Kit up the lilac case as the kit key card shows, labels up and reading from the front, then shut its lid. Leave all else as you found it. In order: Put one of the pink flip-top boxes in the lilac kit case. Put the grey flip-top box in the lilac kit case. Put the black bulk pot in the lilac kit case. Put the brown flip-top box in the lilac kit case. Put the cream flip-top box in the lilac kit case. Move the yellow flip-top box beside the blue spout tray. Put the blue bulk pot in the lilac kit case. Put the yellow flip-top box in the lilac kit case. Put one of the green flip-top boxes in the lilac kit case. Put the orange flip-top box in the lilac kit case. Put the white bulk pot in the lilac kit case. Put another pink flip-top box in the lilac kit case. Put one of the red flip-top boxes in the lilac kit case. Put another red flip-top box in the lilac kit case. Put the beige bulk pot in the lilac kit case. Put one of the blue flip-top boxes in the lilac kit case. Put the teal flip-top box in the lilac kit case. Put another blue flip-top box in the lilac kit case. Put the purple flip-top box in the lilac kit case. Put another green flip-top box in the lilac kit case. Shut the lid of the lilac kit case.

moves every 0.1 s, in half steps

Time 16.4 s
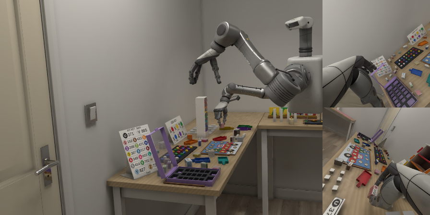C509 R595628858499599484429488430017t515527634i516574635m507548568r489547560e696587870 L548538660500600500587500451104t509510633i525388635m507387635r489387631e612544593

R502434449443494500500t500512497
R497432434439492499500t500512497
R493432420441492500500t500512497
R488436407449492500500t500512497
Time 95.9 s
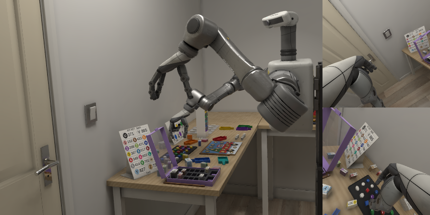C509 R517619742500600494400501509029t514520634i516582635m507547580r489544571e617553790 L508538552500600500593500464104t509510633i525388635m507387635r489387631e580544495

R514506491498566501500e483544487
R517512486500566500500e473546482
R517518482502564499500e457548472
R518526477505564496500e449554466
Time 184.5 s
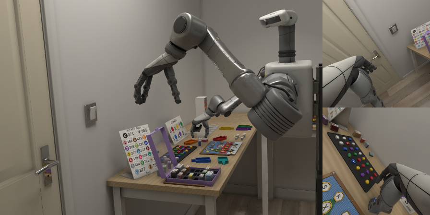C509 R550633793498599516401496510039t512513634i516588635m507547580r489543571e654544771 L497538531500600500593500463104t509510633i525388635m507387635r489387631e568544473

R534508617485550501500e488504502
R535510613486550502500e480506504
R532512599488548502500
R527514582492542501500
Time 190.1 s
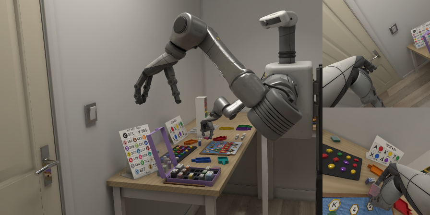C509 R563636795499600501436499577018t515527634i516573635m507549568r489546560e660548770 L497538531500600500593500463104t509510633i525388635m507387635r489387631e568544473

R502502373498518501500t500512497e492526501
R502506371497518499500t500512497
R499502374497516499500t500512497
R499510376497516499500t500512497
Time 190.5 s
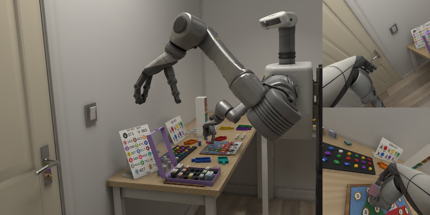C509 R562636771499600501446498584018t515527634i516573635m507549568r489546560e657556770 L497538531500600500593500463104t509510633i525388635m507387635r489387631e568544473

R500512384499516496500t499512497
R500512399499514496500t499512497e450572489
R500514418497512499500t499512497
R501516439497510499500t499512497
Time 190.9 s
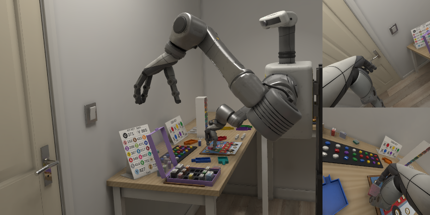C509 R562638748499600501456499590018t515527634i516573635m507549568r489546560e649571768 L497538531500600500593500463104t509510633i525388635m507387635r489387631e568544473

R502514461t499512497
Rt499512497
R503502497499500498500t499512497
Rt499512497
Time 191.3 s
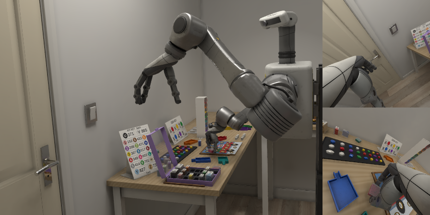C509 R562641742500600500459500591018t515527634i516573635m507549568r489546560e646576766 L497538531500600500593500463104t509510633i525388635m507387635r489387631e568544473

Rt499512497
R501506502t499512497
R501520502t499512497
R503528501t499512497
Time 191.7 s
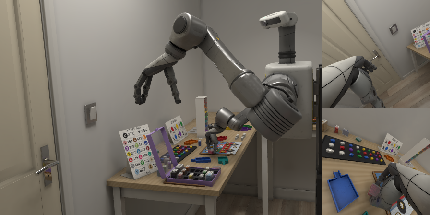C509 R562643742501600500459500591018t515527634i516573635m507549568r489546560e646577766 L497538531500600500593500463104t509510633i525388635m507387635r489387631e568544473

R503526501t499512497
R503518501t499512497
R502512499t499512497
Rt499512497
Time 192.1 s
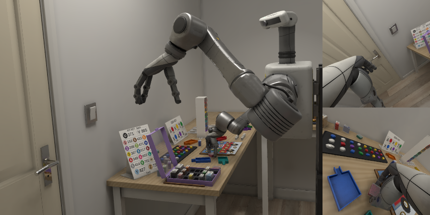C509 R562647742501600500459500591018t515527634i516573635m507549568r489546560e647580765 L497538531500600500593500463104t509510633i525388635m507387635r489387631e568544473

Rt499512497
R503500501t499512497
Rt498512497
Rt498512497
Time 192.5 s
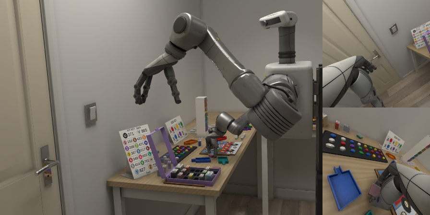C509 R562648742501600500459500591018t515527634i516573635m507549568r489546560e647580765 L497538531500600500593500463104t509510633i525388635m507387635r489387631e568544473

Rt498512497
Rt498512497
R501498502t498512497
Rt498512497
Rt498512497
Rt498512497
Rt498512497
Rt499509498i502491498
Rt500503499i501497499
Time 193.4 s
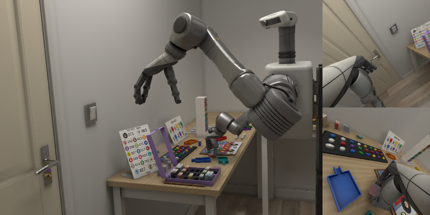C509 R562648742501600500459500591018t515527634i516573635m507549568r489546560e647580765 L497538531500600500593500463104t509510633i525388635m507387635r489387631e568544473

R502496499t500499500i500501500
hold
Rt500499500
R503498501i500501500
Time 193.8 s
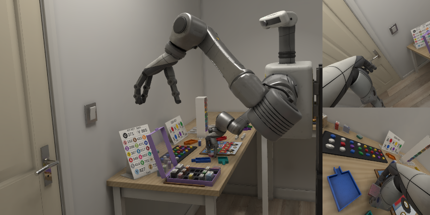C509 R562647742501600500459500591021t514525634i516575635m507549568r489546560e647580765 L497538531500600500593500463104t509510633i525388635m507387635r489387631e568544473

R503496501t500497500i500503500
R502490499t499494500i500508500m500499504r500499503
R502482499i500506500m500498507r500499506
R503466501i500504500m500498508r500499507e497476509
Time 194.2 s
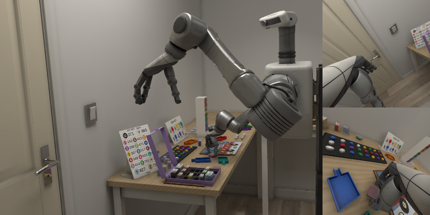C509 R562645742500600500459500591029t514520634i516582635m507547573r489545564e647579765 L497538531500600500593500463104t509510633i525388635m507387635r489387631e568544473

R501450504498496501500t500499500m500499508r500499506e501460515
R496426514494480502500r500499505e520424523
R489410525489460504500m500501504r500499504e542386526
R487418530485446505500e551368519
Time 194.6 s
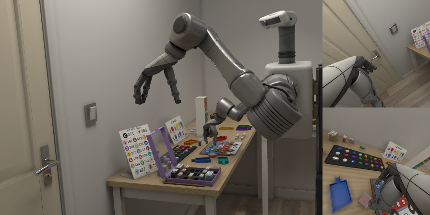C509 R560629745499600495442504581029t513519634i516582635m507547579r489544571e651563769 L497538531500600500593500463104t509510633i525388635m507387635r489387631e568544473

R485440530484438503500r500499501
R484456528485436501500
R482466529487434500500
R483474525491434499500
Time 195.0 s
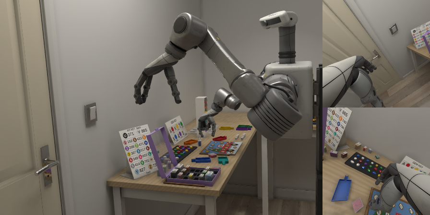C509 R557621751505599486411511545030t513519634i516582635m507547580r489543571e658542770 L497538531500600500593500463104t509510633i525388635m507387635r489387631e568544473

R484482522495434497500
R487488517499434496500
R490494514503434497500
R490498509506434498500
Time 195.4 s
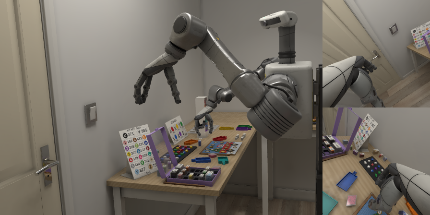C509 R554619754514599491401514498030t513519634i516582635m507547580r489543571e655535771 L497538531500600500593500463104t509510633i525388635m507387635r489387631e568544473

R493502504508434499500
R496506501513434502500
R500508500515434506500
R503512497515434508500
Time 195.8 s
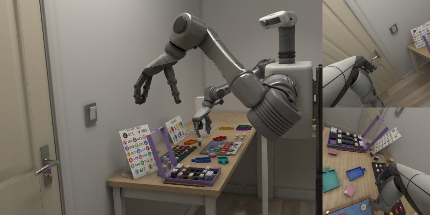C509 R553621755513599506413514453030t513519634i516582635m507547580r489543571e650537772 L497538531500600500593500463104t509510633i525388635m507387635r489387631e568544473

R504514494514436512500
R508518493514436517500
R510520492513438519500
R513522489512438523500
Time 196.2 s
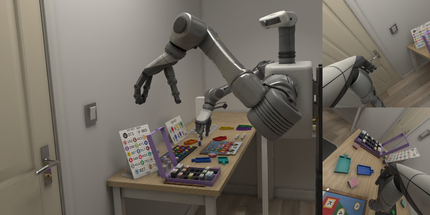C509 R553624754497598517437512423030t513519634i516582635m507547580r489543571e649539772 L497538531500600500593500463104t509510633i525388635m507387635r489387631e568544473

R517524488511438526500
R519524487507438529500
R521526487504440530500
R525528486500440532500e513518500
